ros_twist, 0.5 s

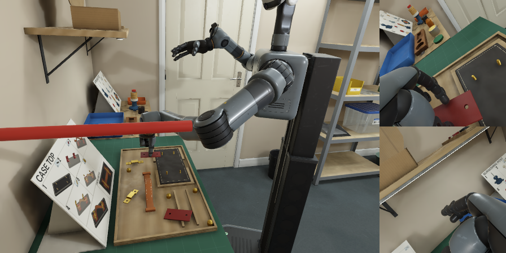R 461 -118 1329, 35 85 -40, 91 -40 -5, 96, tips 17 -13 122, 29 106 123, 6 107 125, -18 107 121. L 558 114 902, 1 1 -100, -51 86 1, 14, tips 16 -29 123, 26 -72 125, 6 -45 64, -13 -42 57. Base. Camera 218 1036 1440, 15 -91 -38, -98 -19 5

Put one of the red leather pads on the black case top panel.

right_twist: {linear: {x: 0.000, y: 0.000, z: 0.000}, angular: {x: 0.00, y: 0.00, z: 0.00}}
right_gripper: {position: 0.096}
right_thumb: {thumb_x: 0.000, thumb_y: 0.000, thumb_z: 0.000}
right_index: {index_x: 0.000, index_y: 0.000, index_z: 0.000}
right_middle: {middle_x: 0.000, middle_y: 0.000, middle_z: 0.000}
right_ring: {ring_x: 0.000, ring_y: 0.000, ring_z: 0.000}
left_twist: {linear: {x: -0.203, y: 0.097, z: 0.017}, angular: {x: -0.01, y: 0.01, z: 0.08}}
left_gripper: {position: 0.000}
left_thumb: {thumb_x: 0.000, thumb_y: 0.000, thumb_z: 0.000}
left_index: {index_x: 0.000, index_y: 0.000, index_z: 0.000}
left_middle: {middle_x: 0.000, middle_y: 0.000, middle_z: 0.000}
left_ring: {ring_x: 0.000, ring_y: 0.000, ring_z: 0.000}
cmd_vel: {linear: {x: 0.000, y: 0.000}, angular: {z: 0.000}}
